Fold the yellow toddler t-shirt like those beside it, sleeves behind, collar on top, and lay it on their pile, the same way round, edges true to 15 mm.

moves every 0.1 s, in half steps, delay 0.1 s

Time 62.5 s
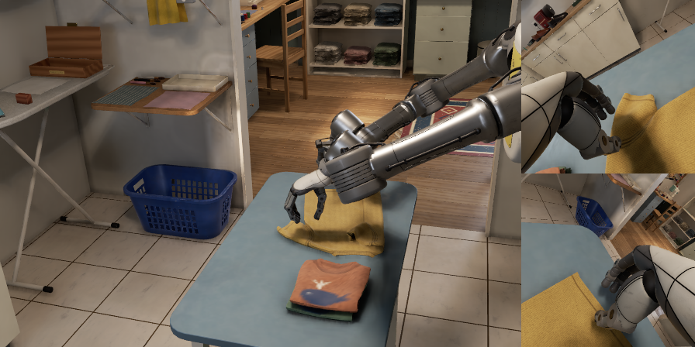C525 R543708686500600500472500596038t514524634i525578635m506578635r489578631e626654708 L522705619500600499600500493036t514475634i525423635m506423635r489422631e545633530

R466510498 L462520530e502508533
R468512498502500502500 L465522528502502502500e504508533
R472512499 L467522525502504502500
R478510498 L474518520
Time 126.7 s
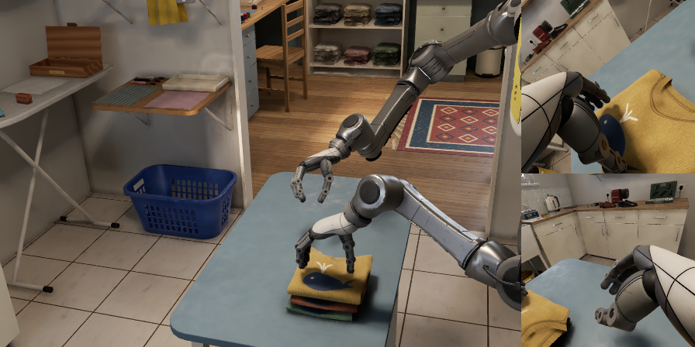C525 R526686608486574434401491511031t515527634i525574635m506574635r489574631e622621689 L530698546496600500595503468091t510503634i525395635m507395635r489395631e618667479

L500526498
L500522498
L502516498
L502510498
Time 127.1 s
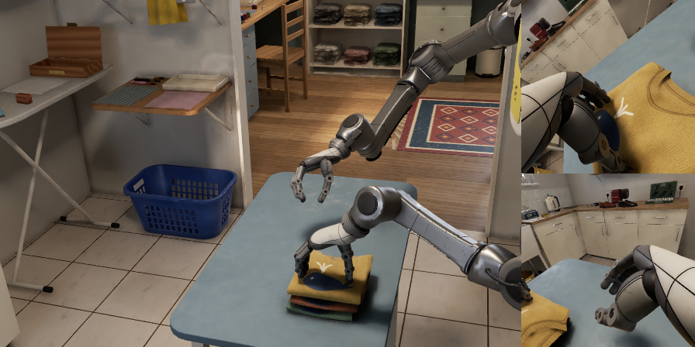C525 R526686608486574434401491512031t515527634i525574635m506574635r489574631e622621689 L530704546497600501595503468091t510503634i525395635m507395635r489395631e619667479

hold
hold
hold
L502500498
L502504498
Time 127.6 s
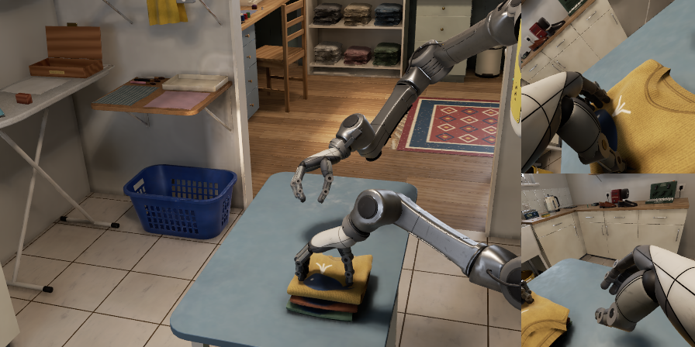C525 R526686608486574434401491511031t515527634i525574635m506574635r489574631e622621689 L530705546497600501595503468091t510503634i525395635m507395635r489395631e620667479

L502506498
L500506498
L501504496
L499502496
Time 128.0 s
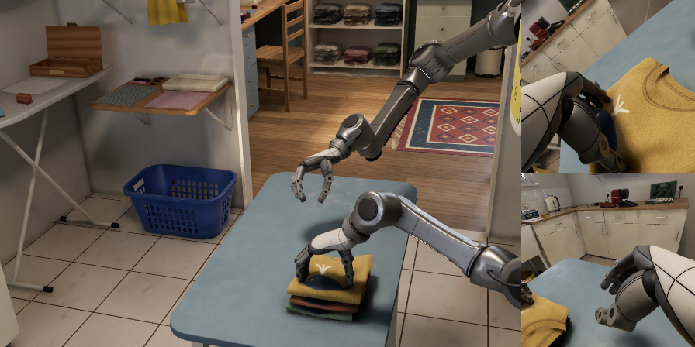C525 R526686608486574434401491511031t515527634i525574635m506574635r489574631e622621689 L530706546497600501595503468091t510503634i525395635m507395635r489395631e620667479

L499500494e494498491
L499500492
L499500492
L499500492
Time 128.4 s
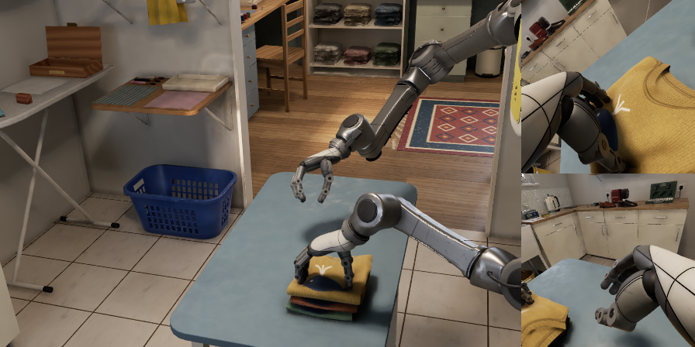C525 R526686608486574434401491511031t515527634i525574635m506574635r489574631e622621689 L529707545497600501595503468091t510503634i525395635m507395635r489395631e620667478

L499498492t500500499
L499498492
hold
L501500496
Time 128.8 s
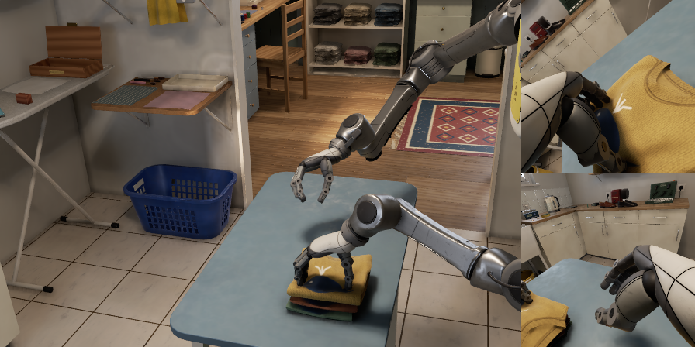C525 R526686608486574434401491511031t515527634i525574635m506574635r489574631e622621689 L529707543497600501595503468091t510502633i525395635m507395635r489395631e620666477

hold
Lt500500501
L500498498
hold
hold
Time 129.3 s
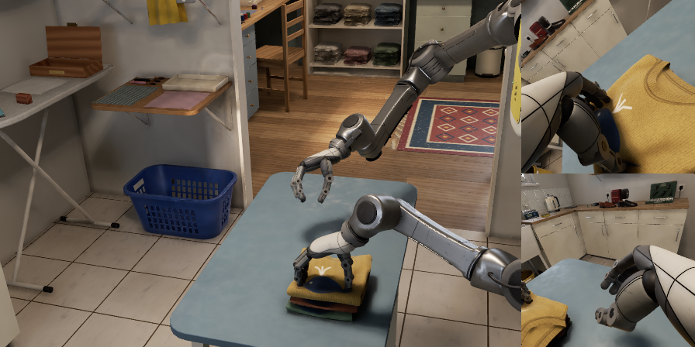C525 R526686608486574434401491512031t515527634i525574635m506574635r489574631e622621689 L529707543497600501595503468091t510503634i525395635m507395635r489395631e620666476

L502500498502500502500
L502500498501500504500
L502502498501500504500
L502502498501500504500
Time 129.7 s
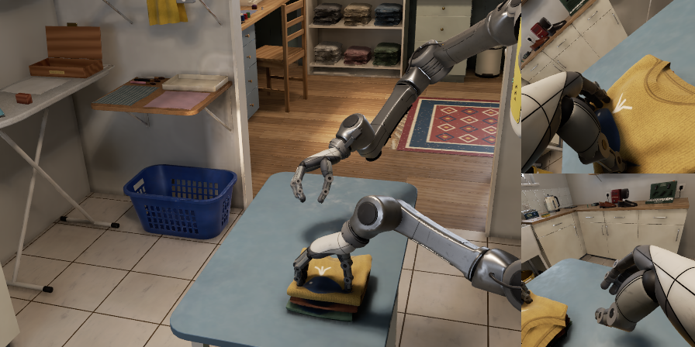C525 R526686608486574434401491511031t515527634i525574635m506574635r489574631e622621689 L529707543496600501595504468091t510503634i525395635m507395635r489395631e620666476

L502500498501502504500
L503500496502504502500t500499499
L501500496500506500500
L501500496
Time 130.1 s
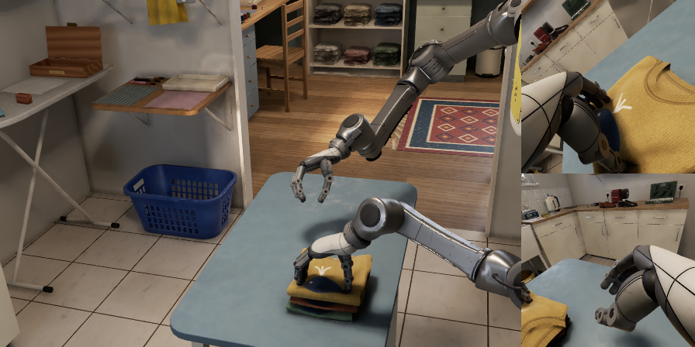C525 R526686608486574434401491511031t515527634i525574635m506574635r489574631e622621689 L529707543493600502594507467091t510503634i525395635m507395635r489395631e622666475

L501498496500504500500
L501498496500504500500
L501500496500504500500
L500500498500504500500
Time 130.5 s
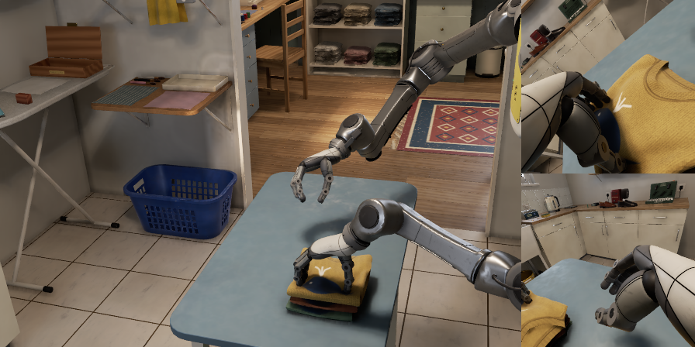C525 R526686608486574434401491511031t515527634i525574635m506574635r489574631e622621689 L529707542494600502593506464090t510502633i525395635m507395635r489395631e620666473

Lt500501501
L500498498
hold
hold
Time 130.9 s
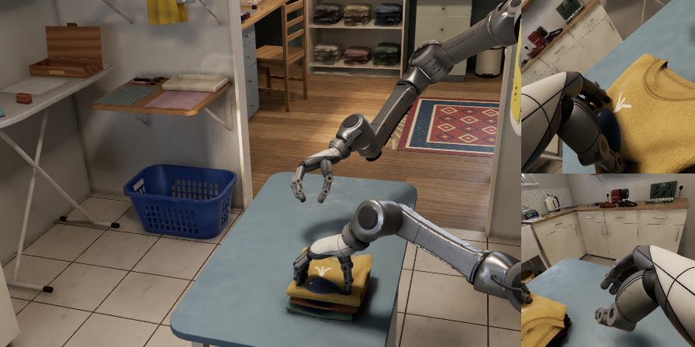C525 R526686608486574434401491511031t515527634i525574635m506574635r489574631e622621689 L529707542494600502592506462091t510503634i525395635m507395635r489395631e620665473

hold
L502496498
L502490498
L502482498
L502472500
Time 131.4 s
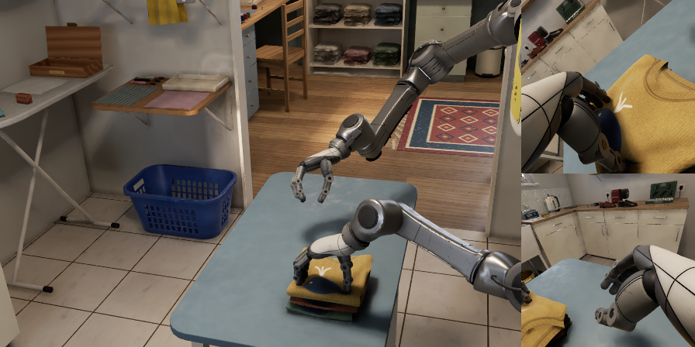C525 R526686608486574434401491511031t515527634i525574635m506574635r489574631e622621689 L529706542494600502592506462091t510503634i525395635m507395635r489395631e620665472

L502464500
L500460498t500498500i500502500m500501500r500503500
L501458494t500493501i500505501m500502500r500506500
L502456488t500501500i500501500m500501500r500501500
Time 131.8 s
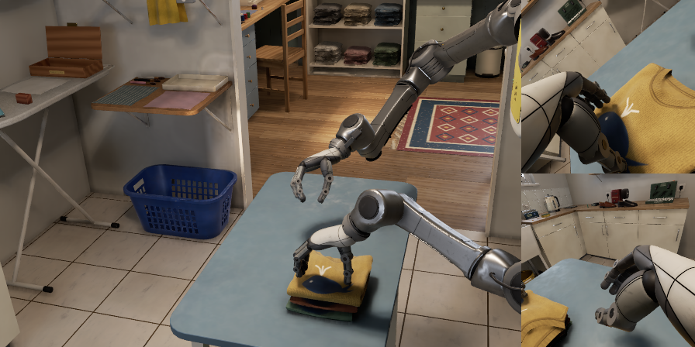C525 R526686608486574434401491511031t515527634i525574635m506574635r489574631e622621689 L529700542494600502592507462091t510502634i525396635m507395635r489395631e618665472

L506458479500502500500t500502499i500498500m500499500r500497500
L508460469
L509464461500504500500
L508466455500504500500
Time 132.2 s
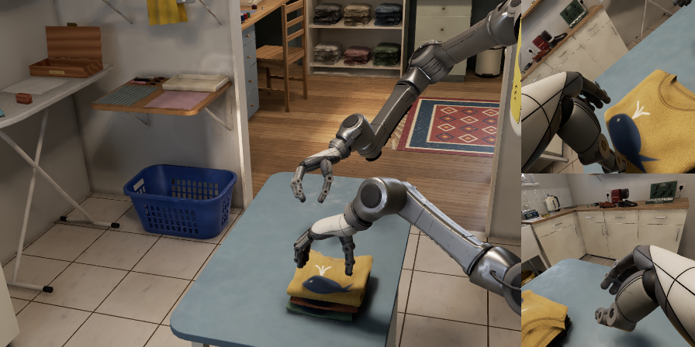C525 R526686608486574434401491511031t515527634i525574635m506574635r489574631e622621689 L529691538494600502592507462090t510502634i525396636m507396635r489395631e617663468

L510470453500504500500
L511474451
L512478455500504500500e504476452
L512480457
